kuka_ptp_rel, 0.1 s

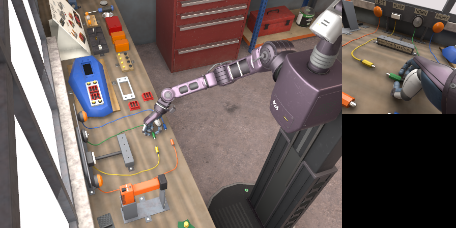R joints 9 39 -11 61 87 -40 -25, 467 -327 838, 3 47 -88, 100 -6 0, 11, tips 14 23 90, 15 56 92, 5 36 62, -8 34 55, -18 33 50. Torso joints 828. Base. Camera 728 550 2039, -24 -61 -75, -94 33 3

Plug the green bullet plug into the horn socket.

GRIP(3.5)
